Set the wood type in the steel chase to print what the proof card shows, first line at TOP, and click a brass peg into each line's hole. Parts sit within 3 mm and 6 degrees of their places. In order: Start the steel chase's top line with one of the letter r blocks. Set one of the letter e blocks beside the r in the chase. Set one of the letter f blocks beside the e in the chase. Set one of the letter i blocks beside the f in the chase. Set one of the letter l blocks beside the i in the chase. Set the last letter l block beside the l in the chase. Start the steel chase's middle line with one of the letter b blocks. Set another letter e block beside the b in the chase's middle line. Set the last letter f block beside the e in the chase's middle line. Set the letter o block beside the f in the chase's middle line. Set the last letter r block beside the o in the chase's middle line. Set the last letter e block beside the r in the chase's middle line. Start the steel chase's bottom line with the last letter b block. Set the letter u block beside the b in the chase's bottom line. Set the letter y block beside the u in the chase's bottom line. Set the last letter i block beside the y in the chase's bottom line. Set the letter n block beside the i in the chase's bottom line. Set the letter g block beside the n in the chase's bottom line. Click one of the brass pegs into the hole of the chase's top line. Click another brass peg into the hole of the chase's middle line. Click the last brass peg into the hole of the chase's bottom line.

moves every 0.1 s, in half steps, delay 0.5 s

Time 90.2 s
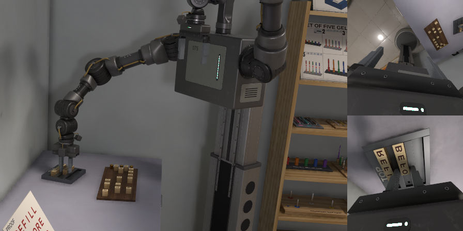C514 R393700736500600500597500476031e420587770 L521552651500600500436500577110e573470611

R558460530500514500500
R576478538499528499500
R588492544499548499500
R589500546500562500500
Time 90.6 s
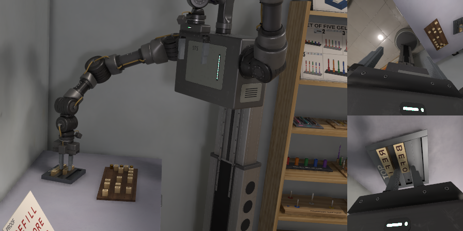C514 R394695737500600500597500476031e419583774 L520552651500600500436500577110e573470611

R588502544500568500500
R589500543499570499500e522494553
R589500543499570499500
R590500544501570499500
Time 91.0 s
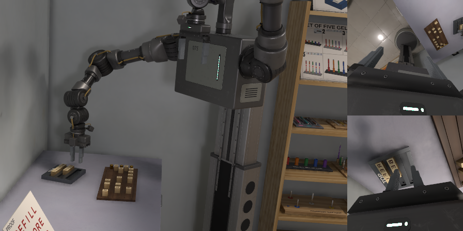C514 R409689744500600500590500457031e422579789 L521552651500600500436500577110e573470611

R588504544501570499500
R583508543500570500500
R567516534500558500500
R544522521500540500500
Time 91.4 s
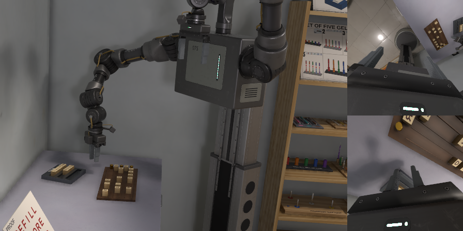C514 R427689753500600500559500419031e427578801 L521552651500600500436500577110e573470611

R522520509499522499500
R506514503
R500506500
hold
